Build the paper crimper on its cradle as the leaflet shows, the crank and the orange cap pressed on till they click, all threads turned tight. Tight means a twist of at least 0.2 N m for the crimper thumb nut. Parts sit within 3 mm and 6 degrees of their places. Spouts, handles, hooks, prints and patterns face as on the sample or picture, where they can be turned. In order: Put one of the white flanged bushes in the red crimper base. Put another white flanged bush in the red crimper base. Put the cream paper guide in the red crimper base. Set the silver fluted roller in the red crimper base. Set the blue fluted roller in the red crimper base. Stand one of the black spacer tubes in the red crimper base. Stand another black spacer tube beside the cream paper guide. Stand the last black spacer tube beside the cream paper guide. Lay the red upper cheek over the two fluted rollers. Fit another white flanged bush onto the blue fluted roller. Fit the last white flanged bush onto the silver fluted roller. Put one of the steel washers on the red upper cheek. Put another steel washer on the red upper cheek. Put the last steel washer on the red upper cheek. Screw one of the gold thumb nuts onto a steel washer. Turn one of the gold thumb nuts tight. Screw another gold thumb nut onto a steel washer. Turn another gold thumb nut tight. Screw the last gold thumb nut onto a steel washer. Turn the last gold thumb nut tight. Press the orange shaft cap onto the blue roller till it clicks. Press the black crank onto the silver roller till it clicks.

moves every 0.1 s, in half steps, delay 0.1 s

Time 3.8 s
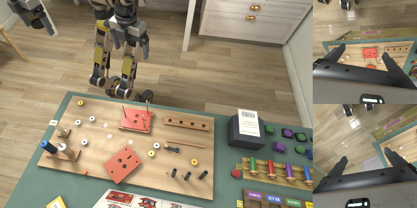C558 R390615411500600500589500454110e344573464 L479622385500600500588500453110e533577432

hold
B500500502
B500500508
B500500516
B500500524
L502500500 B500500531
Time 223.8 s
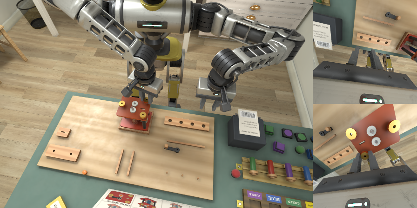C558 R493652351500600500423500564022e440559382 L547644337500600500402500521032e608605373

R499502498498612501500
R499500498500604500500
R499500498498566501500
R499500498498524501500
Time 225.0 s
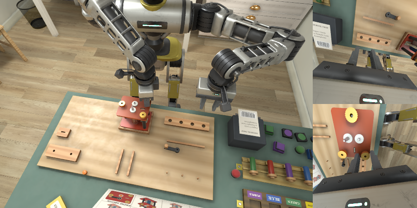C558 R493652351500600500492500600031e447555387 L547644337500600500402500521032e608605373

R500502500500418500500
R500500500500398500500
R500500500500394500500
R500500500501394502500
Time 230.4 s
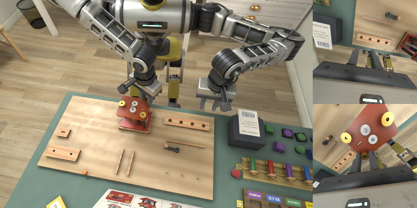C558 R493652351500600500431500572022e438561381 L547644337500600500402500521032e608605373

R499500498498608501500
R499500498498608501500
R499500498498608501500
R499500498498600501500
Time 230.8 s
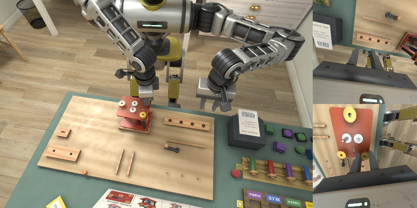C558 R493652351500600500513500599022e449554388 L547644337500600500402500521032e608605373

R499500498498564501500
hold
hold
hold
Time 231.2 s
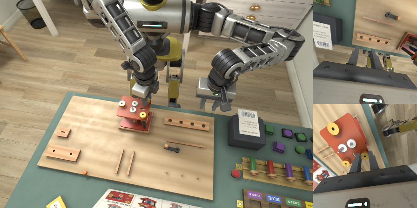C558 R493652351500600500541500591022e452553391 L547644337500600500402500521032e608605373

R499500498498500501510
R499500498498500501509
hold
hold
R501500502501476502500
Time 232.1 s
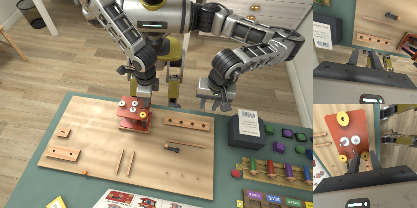C558 R493652351500600500501500600031e448555388 L547644337500600500402500521032e608605373

R500500500500394500500
R500500500501394502500
R500500500501394502500
R500500500500394500500
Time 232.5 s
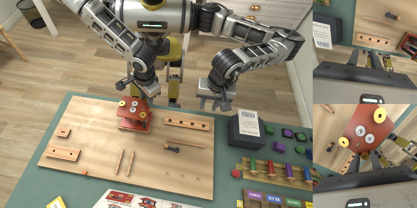C558 R493652351500600500430500571031e439560382 L547644337500600500402500521032e608605373

R500500500500394500500
R500502500500394500500
R500502500501394502500
R500500500501394502500e483526484
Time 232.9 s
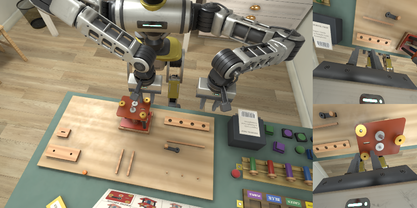C558 R493652351500600500400500501031e433567377 L547644337500600500402500521032e608605373

R501500502502394499500
R501500502502394499500
R500500500500394500500
R500500500500394500500e489524489
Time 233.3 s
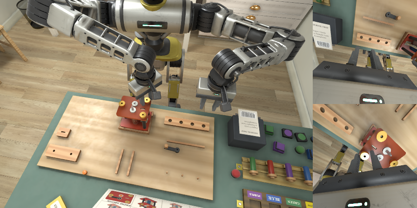C558 R493652351499600500428500430031e429573373 L547644337500600500402500521032e608605373

R500500500501394502500
R500500500500394500500
R500500500500394500500
R500502500500394500500e491522490
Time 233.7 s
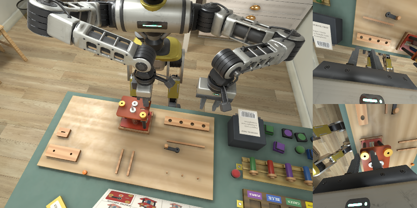C558 R493652351500600499508499400031e425580370 L547644337500600500402500521032e608605373

R502500499501394502500
R500500500501394502500
R500500500502392499500
R500502500502392499500e494520493
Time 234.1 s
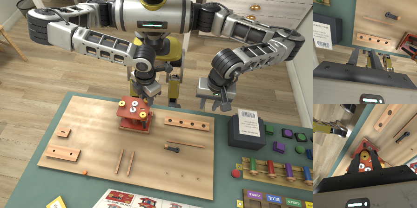C558 R493652351499600499569500428031e424584368 L547644337500600500402500521032e608605373

R500500500501394502500
R500500500500394500500
R500500500500394500500
R500500500500416500500
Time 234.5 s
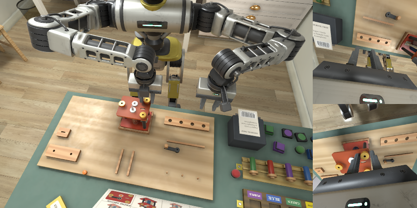C558 R493652351500600500600500498031e423588366 L547644337500600500402500521032e608605373

R500500500501458502500
hold
R500500500500500500500
R500500500500500500480
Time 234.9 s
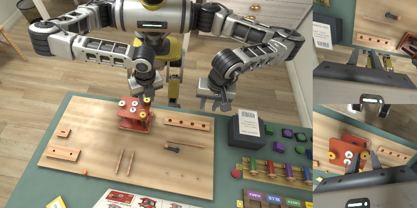C558 R493652351500600500593501536031e423591366 L547644337500600500402500521032e608605373

hold
R500500500
hold
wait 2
R500500500500546500500e501488504
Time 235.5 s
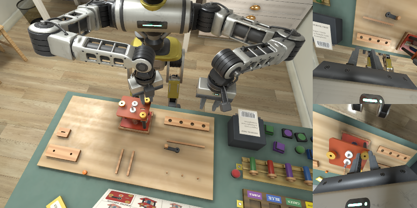C558 R493652351500600500593500536022e423591366 L547644337500600500402500521032e608605373

R500500500500590500500
R500500500500608500500
R500500500500608500500e504478507
R500500500498608499500
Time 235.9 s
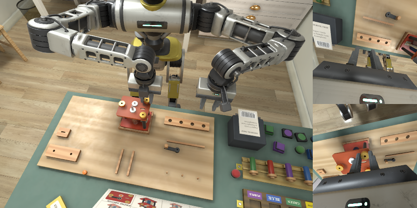C558 R493652351499600500594500466022e423587367 L547644337500600500402500521032e608605373

R500500500498608501500
R500500500500610500500e509472510
R500500500499610498500
R500500500498610501500
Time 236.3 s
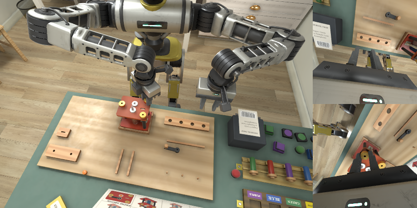C558 R493652351499600500541500409022e425581369 L547644337500600500402500521032e608605373

R500500500498608501500
R502500499498608499500
R502500499498610499500e512470513
R502500499498610501500
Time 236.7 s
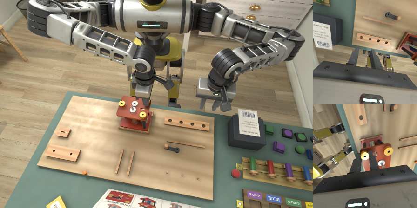C558 R493652351499600500462500407022e427576371 L547644337500600500402500521032e608605373

R499500498498608501500
R499500498498608501500e517468518
R499500498498608501500
R499500498498610501500
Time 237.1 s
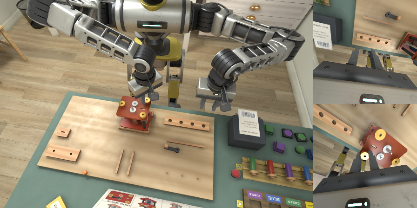C558 R493652351500600500412500453022e429572373 L547644337500600500402500521032e608605373

R499500498498610501500
R499500498498608501500e527466522
R499500498498608501500
R499500498498608501500
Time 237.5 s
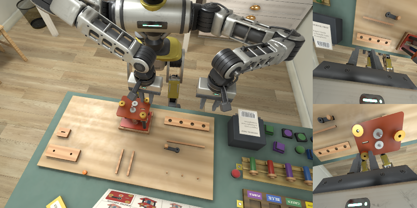C558 R493652351500600501405500531022e434565377 L547644337500600500402500521032e608605373

R499500498498608501500
R499500498498610501500
R499500498498610501500
R499500498498608501500
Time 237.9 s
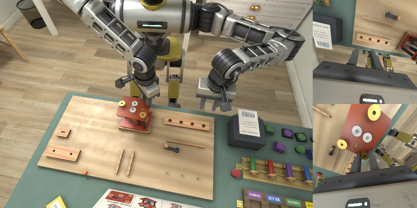C558 R493652351500600500457500590022e440559382 L547644337500600500402500521032e608605373

R498500499498608501500
R498500499498608501500
R498500499498602501500
R498500499498564501500
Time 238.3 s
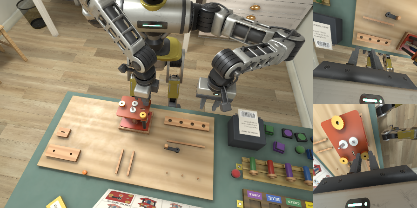C558 R493652351500600500534500594022e449554388 L547644337500600500402500521032e608605373

R498500499498524501500
hold
hold
R498500499501498502510
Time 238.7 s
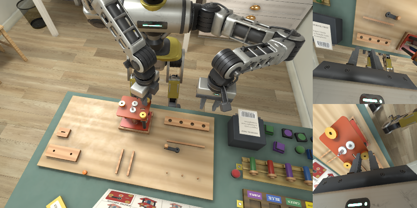C558 R493653351500600500552500586022e452553391 L547644337500600500402500521032e608605373

R498500499501498502509
R500500500
hold
R501500502498492501500
